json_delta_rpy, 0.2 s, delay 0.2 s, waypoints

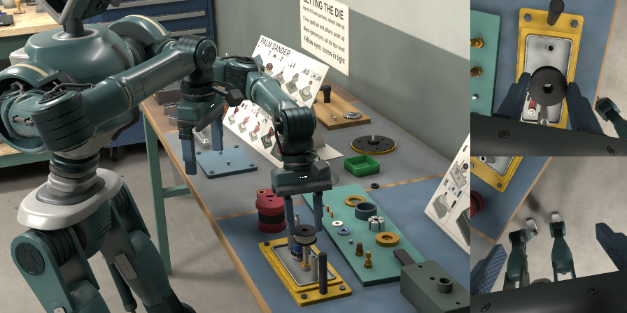R 392 -139 263, 0 0 -100, 0 -100 0, 110. L 578 -92 112, 12 -17 -98, -83 -55 0, 44. Base. Camera 1017 -1349 832, -39 84 -39, 92 40 -6

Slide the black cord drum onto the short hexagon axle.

{"right": {"position": {"x": -0.2, "y": -0.2, "z": 0.1}}, "left": {"position": {"x": 0.0, "y": 0.7, "z": -3.1}, "grip": 0.32}, "base": {"forward": -0.1, "left": 0.1, "turn_left": 0.0}}
